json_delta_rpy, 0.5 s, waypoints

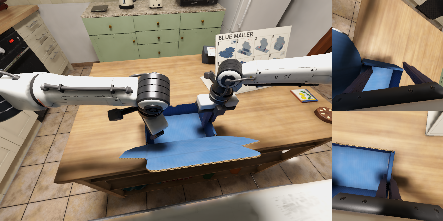R 417 -226 885, 0 0 -100, -2 -100 0, 9. L 425 24 945, 37 15 -92, 84 38 40, 112. Base. Head -9 52. Camera 144 -11 1360, 62 -9 -78, -15 -99 0

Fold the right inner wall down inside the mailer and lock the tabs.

{"right": {"position": {"x": 0.0, "y": -2.3, "z": -1.4}, "rotation": {"roll": -0.4, "pitch": 0.0, "yaw": 0.1}, "grip": 0.00}, "left": {"position": {"x": -0.3, "y": -7.5, "z": -11.9}, "rotation": {"roll": 0.6, "pitch": 0.3, "yaw": -19.8}}, "base": {"forward": 0.0, "left": 0.1, "turn_left": 0.0}, "head": {"pan": 0.0, "tilt": -0.1}}
